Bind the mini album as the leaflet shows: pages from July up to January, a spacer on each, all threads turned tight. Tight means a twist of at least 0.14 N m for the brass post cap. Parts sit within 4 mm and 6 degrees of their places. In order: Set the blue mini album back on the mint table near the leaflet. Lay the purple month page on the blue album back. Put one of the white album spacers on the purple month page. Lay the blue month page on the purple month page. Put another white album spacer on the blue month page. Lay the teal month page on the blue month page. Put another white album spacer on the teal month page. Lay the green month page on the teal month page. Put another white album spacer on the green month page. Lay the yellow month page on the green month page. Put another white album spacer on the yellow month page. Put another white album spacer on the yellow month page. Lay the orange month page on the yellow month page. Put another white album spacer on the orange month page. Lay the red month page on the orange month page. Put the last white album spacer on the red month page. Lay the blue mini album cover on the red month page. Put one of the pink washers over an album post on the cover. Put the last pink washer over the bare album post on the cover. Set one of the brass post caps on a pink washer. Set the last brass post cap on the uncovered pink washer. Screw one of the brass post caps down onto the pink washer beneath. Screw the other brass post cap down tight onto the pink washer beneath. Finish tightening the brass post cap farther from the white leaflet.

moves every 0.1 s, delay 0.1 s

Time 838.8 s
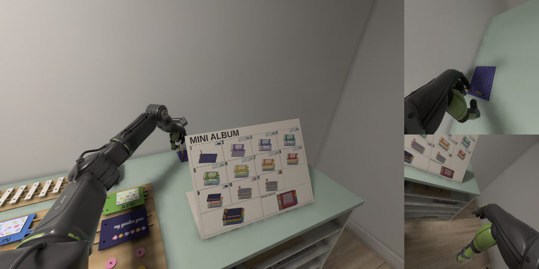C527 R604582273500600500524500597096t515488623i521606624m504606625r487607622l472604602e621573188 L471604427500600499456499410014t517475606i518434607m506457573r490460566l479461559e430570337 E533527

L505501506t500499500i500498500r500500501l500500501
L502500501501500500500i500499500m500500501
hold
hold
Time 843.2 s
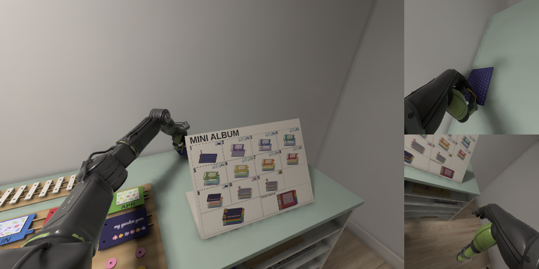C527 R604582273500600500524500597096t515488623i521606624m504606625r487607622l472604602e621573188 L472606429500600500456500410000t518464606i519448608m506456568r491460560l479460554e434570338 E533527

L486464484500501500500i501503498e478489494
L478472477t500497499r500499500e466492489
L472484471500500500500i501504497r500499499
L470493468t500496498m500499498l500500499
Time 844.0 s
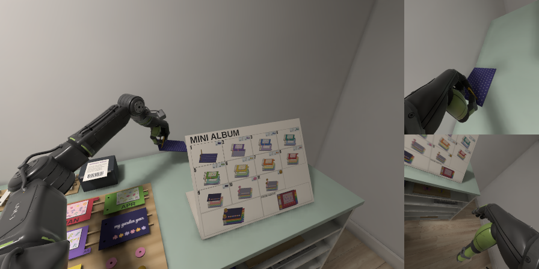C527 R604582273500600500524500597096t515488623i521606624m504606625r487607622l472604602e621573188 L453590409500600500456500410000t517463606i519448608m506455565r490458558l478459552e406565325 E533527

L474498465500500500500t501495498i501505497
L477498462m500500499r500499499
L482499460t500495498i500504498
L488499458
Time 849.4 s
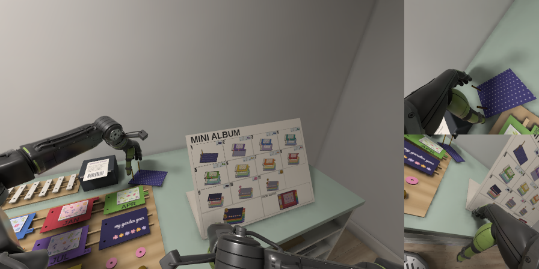C527 R506615312500600500497500600096t515488623i521606624m504606625r487607622l472604602e581574270 L427608397497600493496492400091t515506624i521400625m504400625r488399622l472400605e390557309 E533527

hold
R499499503 L501503498t500495500i500504500m500503500r500504500
R497499507 L501507497t500494500i500506500m500505500r500505500l500502501
R496499510 L500511496t500494500i500506500r500505500
R496499512 L499514497m500505500r499504500
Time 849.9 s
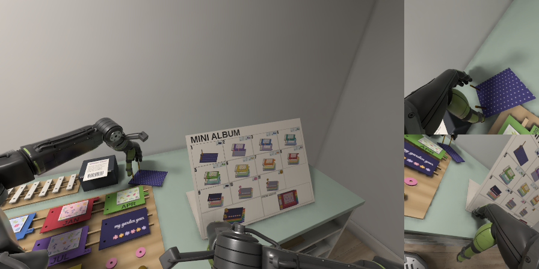C527 R505615313500600500497500600096t515488623i521606624m504606625r487607622l472604602e580574270 L427609396497600493495492400084t515502624i521404625m504402625r488402621l472400605e390557309 E533527

R495499513 L500514497t500495501i500503501m500502500l500504502
R494499514 L500512498t500499500i500501500m500502500r500502500
R495499514 L500509498
R495499514i500502499 L500506499t500502500
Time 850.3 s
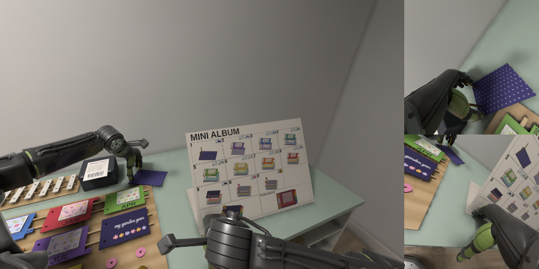C527 R503615319500600500497500600096t515488623i521604625m504606625r487607622l472604602e577574272 L427616396497600493495492400075t515497625i521408626m504406625r487406621l472404607e389557308 E533527

R495499514i500503499 L500502499
R495499514 L501500499
R495499514i501504499
R495499514
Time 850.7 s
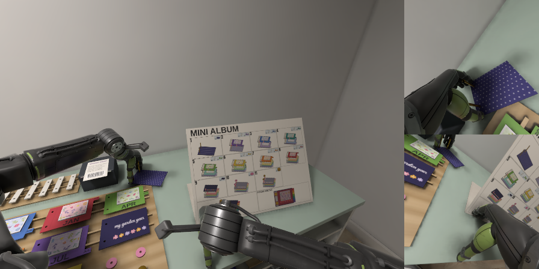C527 R500615326500600500497500600096t515488623i521605624m504606625r487607622l472604602e573573274 L427618395497600493495492400077t515499625i521407625m504407625r488406621l472405607e390557308 E533527

R495499512
R496499511
R496499509
R498500506
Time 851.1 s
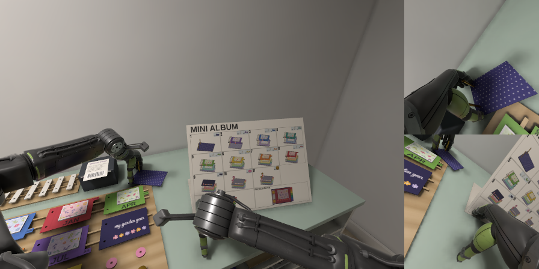C527 R498615332500600500497500600096t515488623i521606624m504606625r487607622l472604602e569573275 L427618395497600493495492400077t515499625i521407625m504407625r488406621l472405607e390557308 E533527

R499500503
hold
hold
Ri500502499
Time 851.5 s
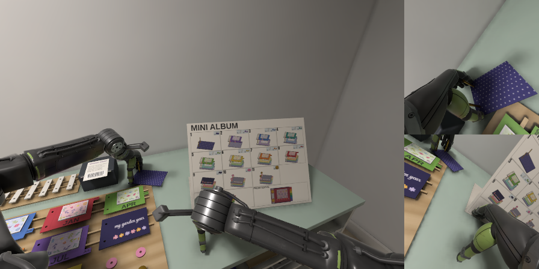C527 R498615334500600500497500600096t515488623i522606624m504606625r487607622l472604602e568573276 L427618395497600493495492400077t515499625i521407625m504407625r488406621l472405607e390557308 E533527

Ri499500500 Lt500496500i500507500m500506500r500506500l500505502
Lt500490500i500513500m500512500r500512500l500511502
Lt500490500i500513500m500512500r500512500l500511502
Lt500490500i500505500m500511500r500510500l500507500
Lt500503500m500505500l500504500
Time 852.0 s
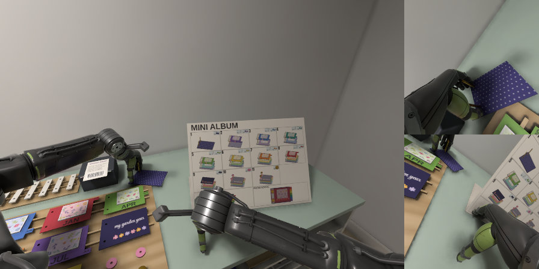C527 R498615334500600500497500600096t515488623i521606624m504606625r487607622l472604602e568573276 L427618395497600493495492400059t515492625i521418625m504417625r488417621l472416610e390557308 E533527

Lt500499500i500502500m500499500r500505500l500505500
Lt500494500i500506500m500499500
Lt501486499i500508499m500501499
R501498498 L500498499i500508499
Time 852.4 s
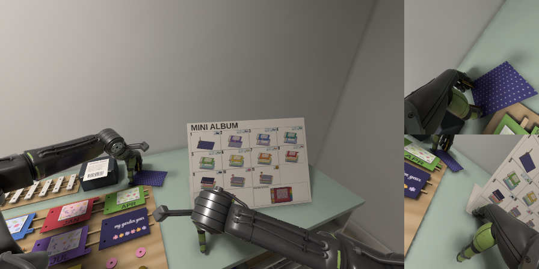C527 R498615334500600500497500600096t515488623i521606624m504606625r487607622l472604602e568573276 L427618395497600493495492400057t515492625i521419625m504420625r488423622l472421609e390557308 E533527

R503495492500501500500 L500496499t501486498i500511499m500504499r500503500l500502500
R507492484500502500500e508496498 L500494499t501487499i500513499m500504500l500503500
R512489476500503500500e515488497 L501492499t501487499r500504500l500504500
R518486471500504500500e520479496 L501491498i499514499m500503500
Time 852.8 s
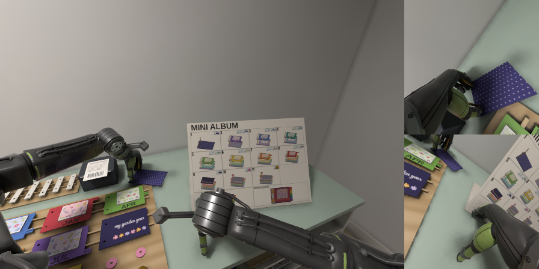C527 R499614331500600500499500600096t515488623i521606624m504606625r487607622l472604602e570572275 L427617395497600492495492400052t515488624i521418625m504424624r488426622l472423609e390557308 E533527

R527486467500505500500e528483491 L501491498
R536486467500506500500e532491486 L500490499
R544489472499506500500e538497480 L500488499
R549492479499506500500e539497476 L501487498t502486498
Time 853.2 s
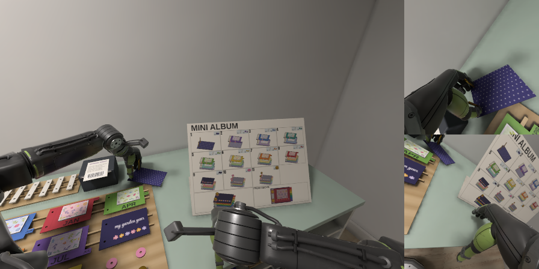C527 R510608317500600501506499600096t515488623i521606624m504606625r487607622l472604602e583566271 L427614395497600493495493400050t514488625i521419626m504427624r488428621l472426609e389556308 E533527

R552494482499506500500e541496471 L501485497
R553494483499506500500 L502485496
R552494484500506500500 L504487493
R553495484500507500500 L506489489501500500500t502487499i500512499
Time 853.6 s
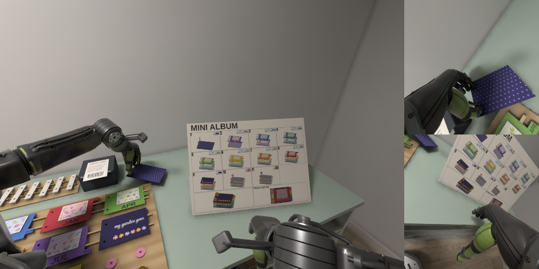C527 R532605309500600500515500599096t515488623i521606624m504606625r487607622l472604602e600565258 L427608395497600493496492400050t515488624i521419626m504427624r488428621l472426609e389555307 E533527

R552495484499506500500 L507493487t502488499i500511499m500499500
R552495484499506499500 L508497485502499499500
R552495484500506499500 L508498485502499499500i499513498
R552495484500506500500 L508498486502499499500
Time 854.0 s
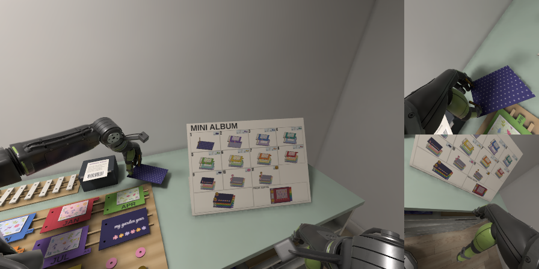C527 R555604303500600500525500597096t515488623i521606624m504606625r487607622l472604602e614565239 L430606390498600495496495400051t515488624i521419626m504427624r488428621l472426609e387552305 E533527

R552495483500506500500 L508499488502499499500
R552495483500506500500 L507499489501499499500
R552495484500506500500 L506499490501499499500t502487499
R553495485500507500500 L505499491
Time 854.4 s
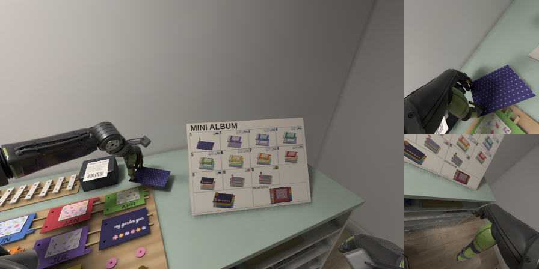C527 R577602296500600500533500594096t515488623i521606624m504606625r487607622l472604602e622564217 L433606385499600497498497400051t515489624i521419625m504426624r488428621l472426609e385549302 E533527

R552495485500507500500 L504498492501499500500
R552495485500506500500 L504498493t502486499m500501500
R552496484500506500500 L503499494501500500500
R552496484500506499500 L503499495
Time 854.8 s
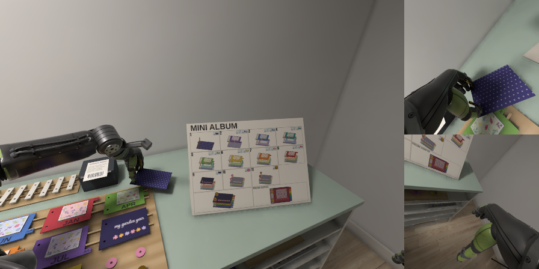C527 R600600289499600500542500591096t515488623i521606624m504606625r487607622l472604602e624563199 L435606382500600499499499400051t515489624i521419625m504426624r488428621l472426609e385547300 E533527

R552495484500506499500
R549495485500506500500
R543496487500505500500e497495485
R536497490500504500500e498494489
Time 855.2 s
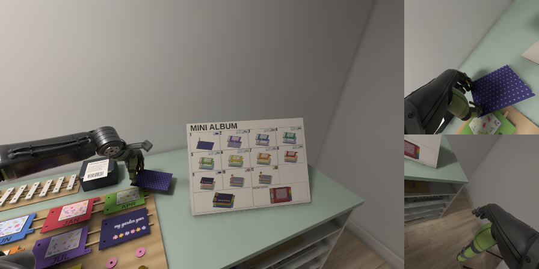C527 R623598282500600500550500586096t515488623i521606624m504606625r487607622l472604602e622562186 L436606381500600499498499400050t515489624i521419625m504427624r488428621l472426609e384547300 E533527

R527497492500503500500
R519498494500503500500 Lt501487499m500499501
R510498497
R503499499
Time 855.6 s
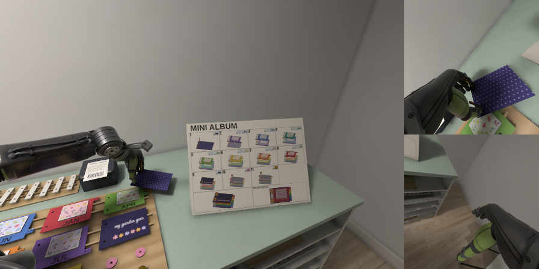C527 R635597279499600500555500584096t515488623i521606624m504606625r487607622l472604602e622560183 L436606381500600499499499400050t515489624i521419625m504427624r488428621l472426609e384547300 E533527

Li500511499m500499500
Lt501488499
Li500510499
Li500512499
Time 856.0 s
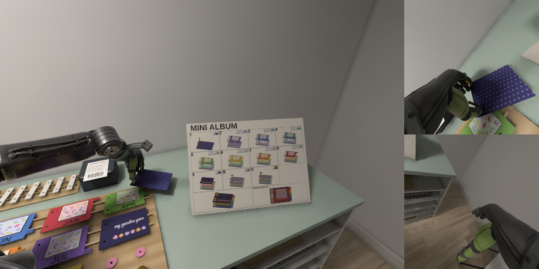C527 R636597278500600500555500583096t515488623i521606624m504606625r487607622l472604602e622560183 L436606381500600499499499400051t515489624i521419626m504427624r488428621l472426609e384547300 E533527

hold
R499500500 L501499500
hold
hold
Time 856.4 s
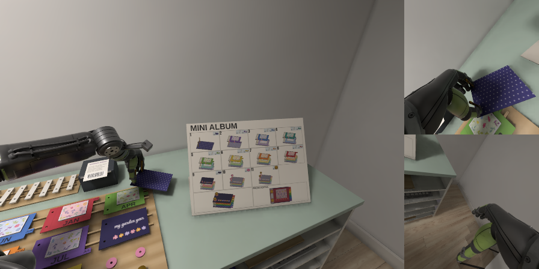C527 R636597278500600500555500583096t515488623i521606624m504606625r487607622l472604602e622560183 L436606381500600499498499400051t515489624i521419626m504427624r488428621l472426609e384547300 E533527

L500499499
hold
L501499499
L503499500t503487499 B499501501
L506499501 B499502503
L508499502 B498502504
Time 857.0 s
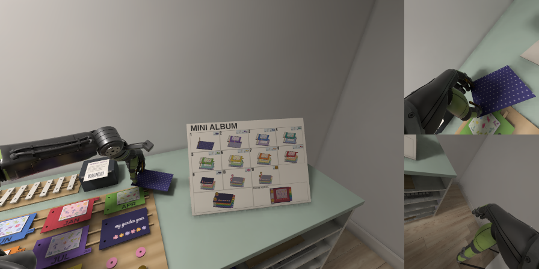C527 R635597279500600500555500583096t515488623i521606624m504606625r487607622l472604602e622560183 L437606381500600499498499400051t515489624i521419626m504427624r488428621l472426609e384547301 E533527

L510499503501501500500 B497503505
L512499503501502500500 B496504506
L514499502500502499500 B496505508
L517499503 B495506509
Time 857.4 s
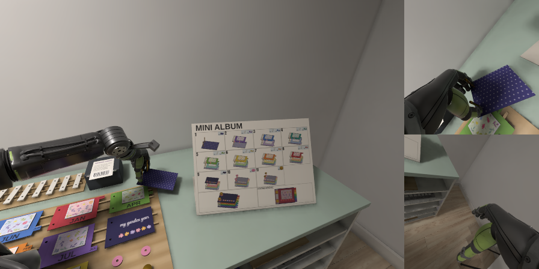C527 R635597279500600500555500583096t515488623i521606624m504606625r487607622l472604602e622560182 L441606383500600500497500400051t516489624i521419626m504427624r488428621l472426609e386550304 E533527

L520499504500502500500 B495507511
L522499505500503500500 B494507512
L523499505500503500500 B494507513
L526499504500503500500 B493508513
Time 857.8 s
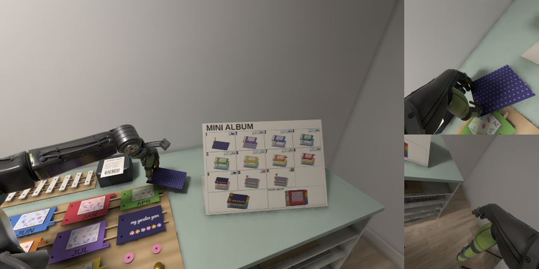C527 R635597278500600500555500583096t515488623i521606624m504606625r487607622l472604602e622560182 L451606385500600500493500400051t516489624i521419626m504427624r488428621l472426609e390557310 E533527

L528499504500503500500t500487499i499513498 B492509514
L530499505500503500500 B491510515
L530499505500503500500 B491510517
L533499504500503499500 B491511518
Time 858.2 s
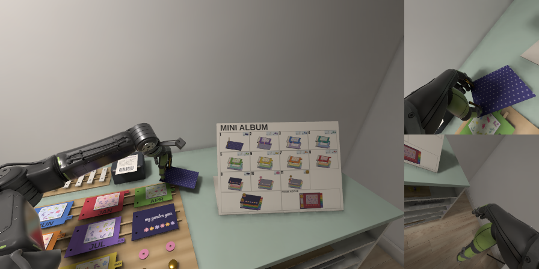C527 R635597279500600500555500583096t515488623i521606624m504606625r487607622l472604602e622560182 L463606387499600499489499401051t515489624i521419626m504427624r488428621l472426609e398565318 E533527

L534499504501503499500 B491511518
L535499504501504500500 B491511518
L537499503500504500500e529511518 B490511519
L538499502500504500500e530509517 B489512520
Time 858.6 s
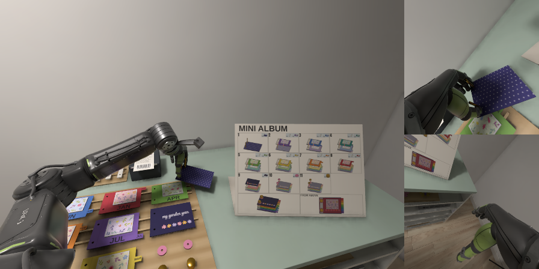C527 R635597278500600500555500583096t515488623i521606624m504606625r487607622l472604602e622560182 L479606389500600500483500401051t514489624i521419625m504427624r488428621l472426609e409573326 E533527

L539499502500504500500e530509515 B489513520
L538499501500504499500t503487499 B489513520
L540499502500504499500 B489513521
L540499501500504500500 B489512521
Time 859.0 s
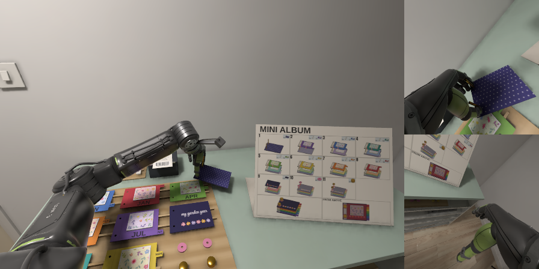C527 R635597278500600500555500583096t515488623i521606624m504606625r487607622l472604602e622560181 L496606390500600499478499403051t515489624i521419625m504427624r488428621l472426609e423577333 E533527

L541499500500504500500 B489512521
L540499498501504500500 B489513521
L540499498501505499500 B489513521
L539499498500505499500 B489513521
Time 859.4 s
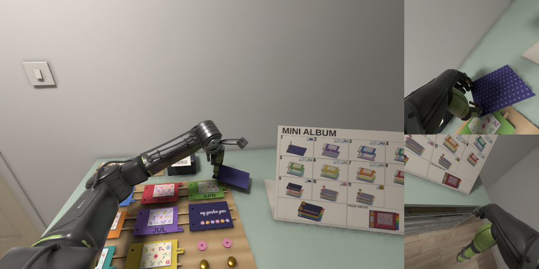C527 R635597278500600500555500583096t515488623i521606624m504606625r487607622l472604602e622560182 L514606390499600500471500404051t516489624i521419625m504427624r488428621l472426609e438579337 E533527

L539499497500504499500 B489513521
L539499496500504500500 B489512520
L537499497500504500500 B490512519
L537499496500504499500t500486499 B490512519
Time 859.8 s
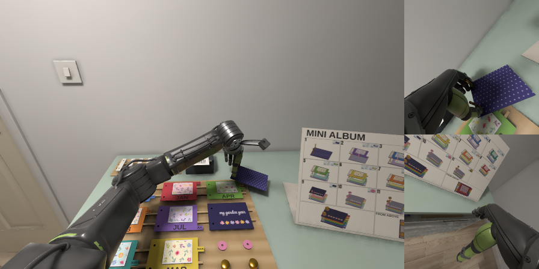C527 R635597278500600500555500583096t515488623i521606624m504606625r487607622l472604602e622560181 L532606389499600499465499406051t516489624i521419625m504427624r488428621l472426609e454579339 E533527

L535499496500503499500 B490511519
L533499495500503500500 B490511518
L532498494501504500500 B491511517
L531498494501504499500e527491497 B492510516
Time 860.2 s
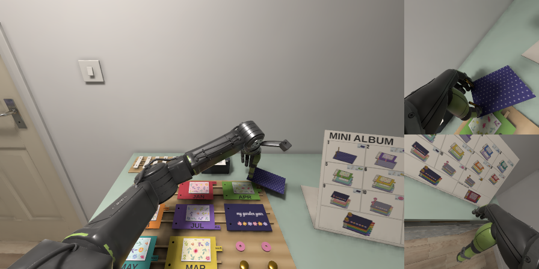C527 R635597278500600500555500583096t515488623i521606624m504606625r487607622l472604602e622560182 L547606387499600499460499408051t514489624i521419625m504426624r488428621l472426609e468578338 E533527

L528500495500503499500 B492509516
L527499495500502499500 B492509515
L524499494500502500500t503487499 B493508514
L523498494500503499500 B493508512
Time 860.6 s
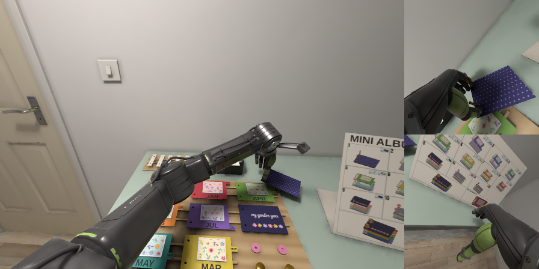C527 R635597278500600500555500583096t515488623i521606624m504606625r487607622l472604602e621560182 L560606385500600500456500410051t514489624i521419625m504426624r488428621l472426609e478575336 E533527

L521499495 B494507511
L519499495500502500500 B495507510
L516499496500502500500 B495506510
L513499496 B496505508
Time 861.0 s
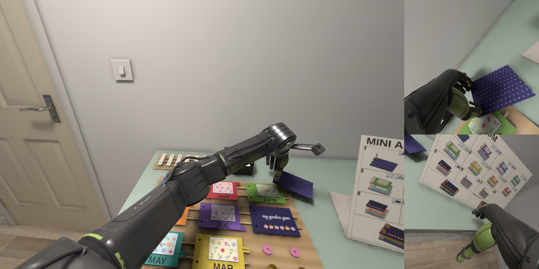C527 R635597278500600500555500583096t515488623i521606624m504606625r487607622l472604602e621560182 L569606383499600500453499412051t516489624i521419625m504427624r488428621l472426609e488572332 E533527

L510498496501501499500 B497504507
L509498497 B497503505
L506499498500501500500 B497502504
L504498498
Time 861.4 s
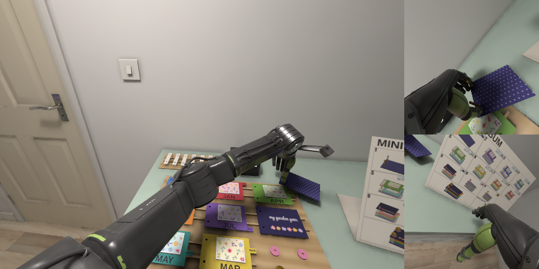C527 R635597278500600500555500583096t515488623i521606624m504606625r487607622l472604602e621560182 L574606382500600500451500413051t516489624i521419625m504427624r488428621l472426609e492571330 E533527

Lt500486499 B500501501
hold
hold
L498499500
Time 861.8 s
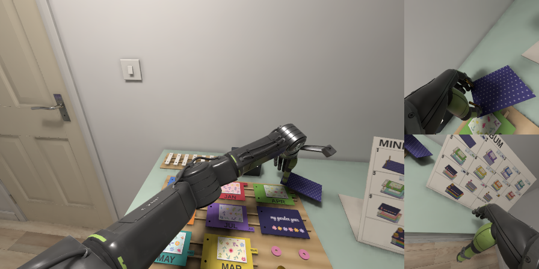C527 R635597278499600500555500583096t515488623i521606624m504606625r487607622l472604602e621560182 L575606381500600500451500413051t514489624i521419625m504426624r488428621l472426609e493570329 E533527

hold
Lt503487499
hold
hold
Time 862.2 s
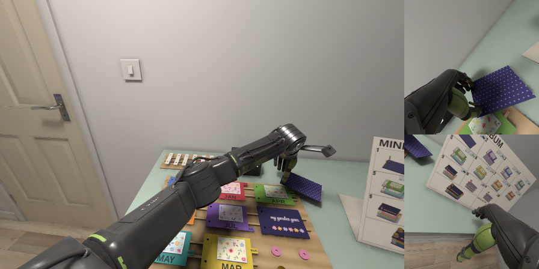C527 R635597278499600500555500583096t515488623i521606624m504606625r487607622l472604602e621560182 L575606382500600500451500413051t515489625i521419625m504426624r488428621l472426609e493570329 E533527

E497502
E478515
E449535
E420554
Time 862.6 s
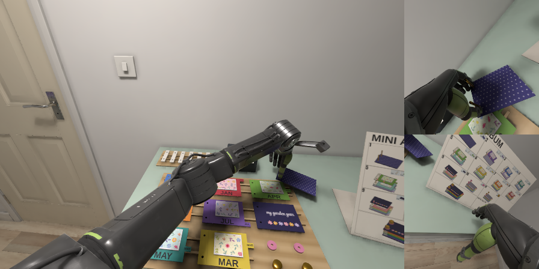C529 R632596285499600500551500586096t515488623i521606624m504606625r487607622l472604602e623559188 L568605385500600500455500411051t515489625i521419625m504427624r488428621l472426609e489569329 E531529

E406563
E414558
E442539
hold
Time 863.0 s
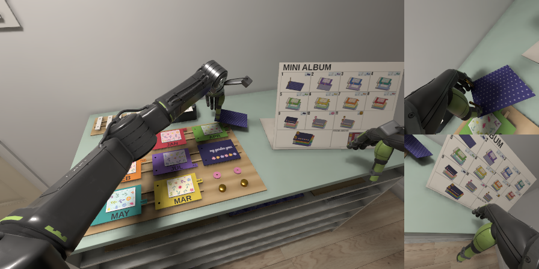C543 R602591333499600500516500599096t515488623i521606624m504606625r487607622l472604602e629554240 L506600403500600500491500400051t516489625i521419625m504427624r488428621l472426609e452564322 E510543

hold
hold
Lt500487499
hold
